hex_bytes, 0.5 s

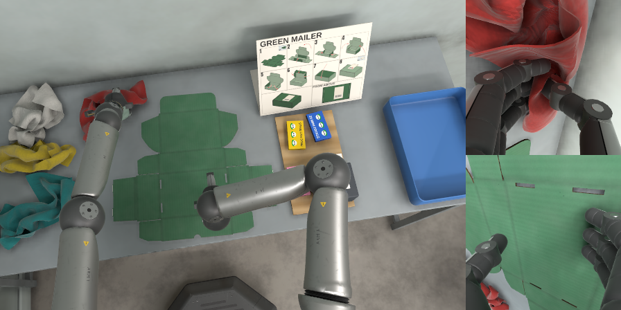R -58 1257 300, -8 87 49, 13 49 -86, 84, tips 0 -50 145, 23 52 147, 0 51 147, -23 52 146. L -375 1270 618, -10 80 59, -13 -60 79, 1, tips 0 4 141, 23 -2 143, 0 -14 147, -23 -8 145. Base. Camera 1302, 0 95 32, 100 0 0

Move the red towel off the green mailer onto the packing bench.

80178E75A8008008004F18008008008007D681180078E80A8007B18077FC8227FC800800800E068008868248007B280C8007A380E8007B9818800800800
